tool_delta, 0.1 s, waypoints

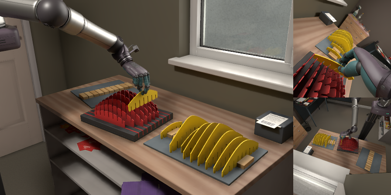R -35 464 1244, 8 99 -8, 77 -11 -63, 0, tips 14 41 124, 24 54 125, 6 54 125, -10 43 56, -22 41 51. Base. Camera 632, -1 37 93, 100 4 0

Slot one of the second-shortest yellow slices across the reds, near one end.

R500496521497501501500t500512496i499495498m499494497r500500500l500500500 B500500500
